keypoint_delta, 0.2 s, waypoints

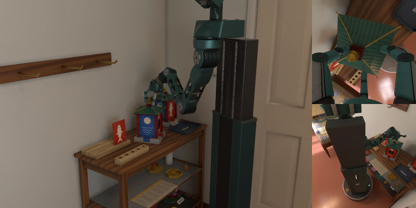R -23 536 1983, -20 97 13, 82 24 -52, 94, tips 0 -56 153, 48 27 153, -48 28 153. Base. Camera 782, 0 26 96, 100 1 0

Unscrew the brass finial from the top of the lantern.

R507500495496499500504501497t500500500i500500500m499500500 B500500500
